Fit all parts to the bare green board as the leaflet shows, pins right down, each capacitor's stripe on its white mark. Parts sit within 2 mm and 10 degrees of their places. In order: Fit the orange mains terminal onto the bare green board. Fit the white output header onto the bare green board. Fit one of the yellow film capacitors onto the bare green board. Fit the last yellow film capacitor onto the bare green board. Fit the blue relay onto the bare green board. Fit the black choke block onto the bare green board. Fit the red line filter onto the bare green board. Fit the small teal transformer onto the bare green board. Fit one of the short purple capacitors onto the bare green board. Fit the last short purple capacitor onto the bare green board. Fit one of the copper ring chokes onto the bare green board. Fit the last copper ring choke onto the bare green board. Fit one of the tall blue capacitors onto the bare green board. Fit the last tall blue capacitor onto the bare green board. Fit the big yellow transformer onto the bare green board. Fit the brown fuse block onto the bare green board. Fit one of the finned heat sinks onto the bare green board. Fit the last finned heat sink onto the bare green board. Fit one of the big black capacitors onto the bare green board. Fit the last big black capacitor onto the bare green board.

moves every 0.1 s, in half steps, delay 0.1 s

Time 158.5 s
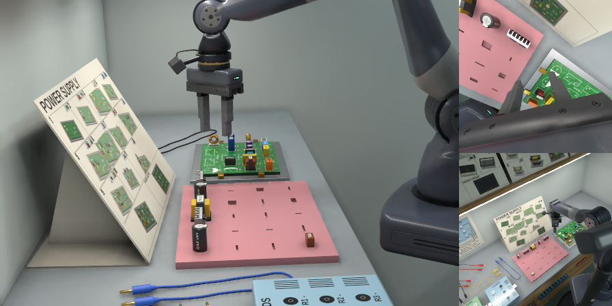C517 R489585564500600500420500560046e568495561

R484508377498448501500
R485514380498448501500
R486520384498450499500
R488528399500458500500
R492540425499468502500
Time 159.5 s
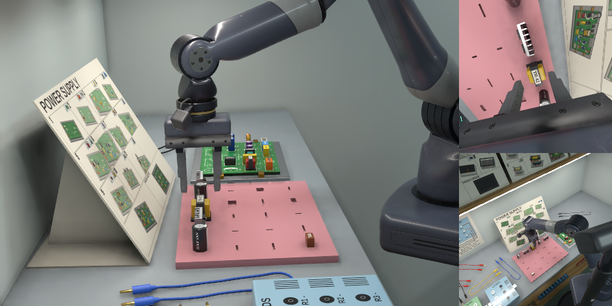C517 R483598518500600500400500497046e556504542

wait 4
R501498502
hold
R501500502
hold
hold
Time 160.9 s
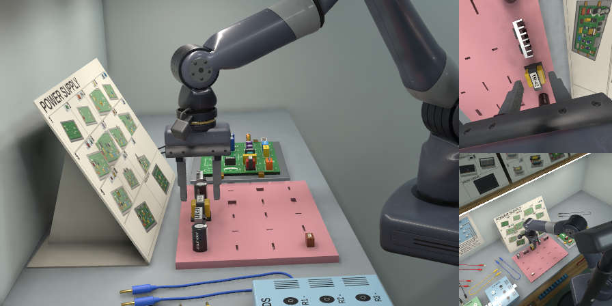C517 R482603519500600501400500497046e555505542

R501518502
R500510500
R502504501
hold
hold
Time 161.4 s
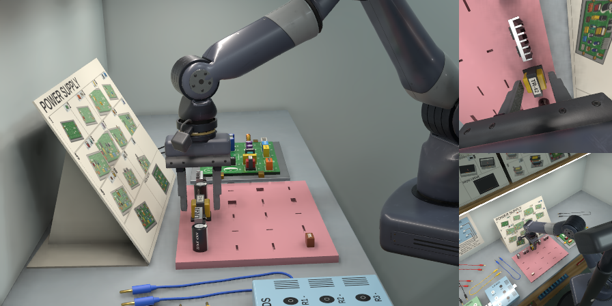C517 R482607519500600501400500497046e553507541

R502500501500500500460
R502500501500500500460
R502498501500500500460
hold
R502498501500500500460
hold
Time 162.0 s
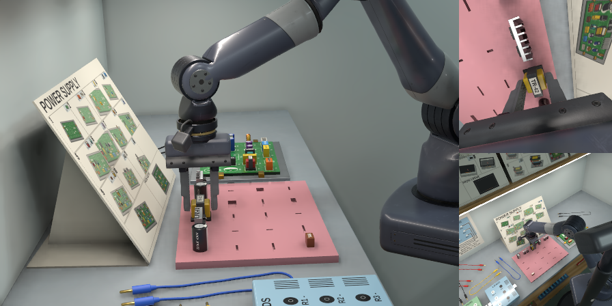C517 R482607519500600501400500497033e553507541

R502496501
R502488501
R501474502
R502454509
R505436518
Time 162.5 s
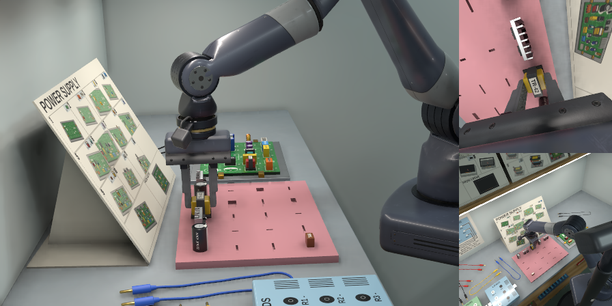C517 R482605519500600501400500497032e554506541

R511432544
R514438570
R517452590
R519468598500502500500
R519480603
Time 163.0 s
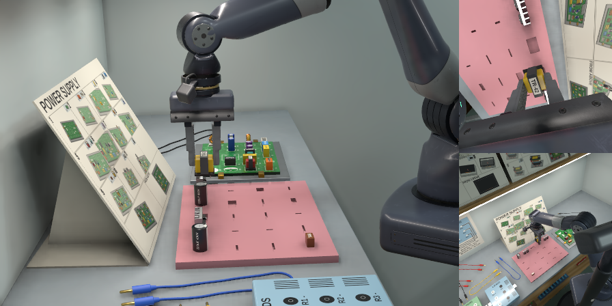C517 R485589533500600501400500497032e562499549

R519486605
R518492607
R520494607500502500500
R520498607
R518500607
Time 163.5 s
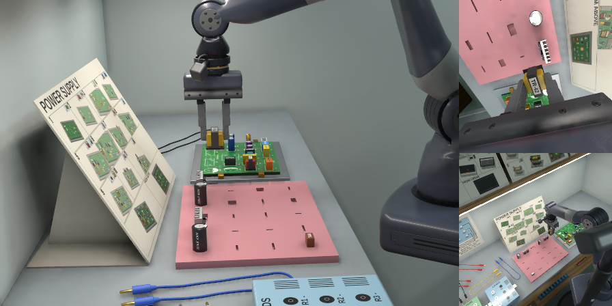C517 R490586562500600500400500498032e568494560

R519506605
R520510607
R519518603502502501500
R518526600
R516540585
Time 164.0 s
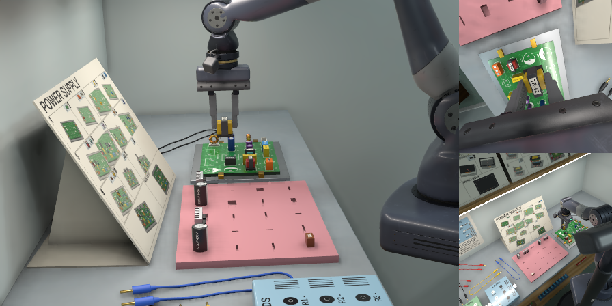C517 R495589591500600500400500499032e570495570

R513552566
R508550538
R503540518
R501524504
R502512501
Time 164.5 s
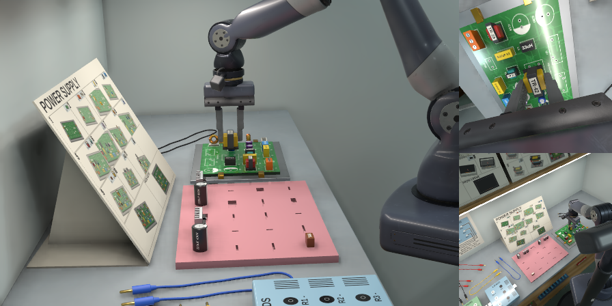C517 R497601606500600500400500499032e565498578

R502504501
hold
hold
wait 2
R500502500
R500504500
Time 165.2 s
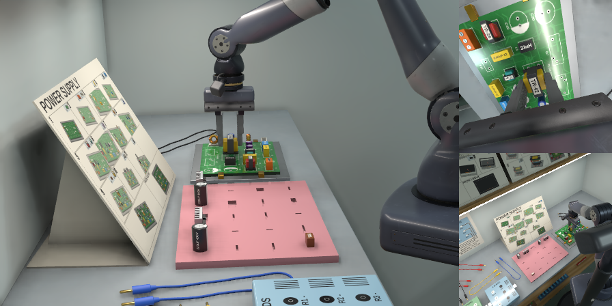C517 R497603606500600500400500499032e564499578

R502506499
R502506499
R502506501
R502506501
R502506501
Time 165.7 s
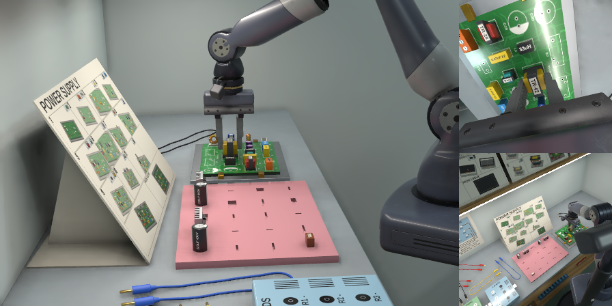C517 R497605606500600500400500499032e563500579

R502504501
R502502501
hold
hold
R502498501
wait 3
R502498501500500500510
R502498501500500500508
hold
hold
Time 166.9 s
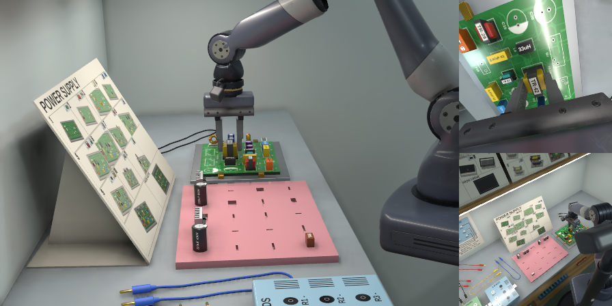C517 R497606606500600500400500499032e563500579

hold
hold
R502496501
R502486499
R503474497
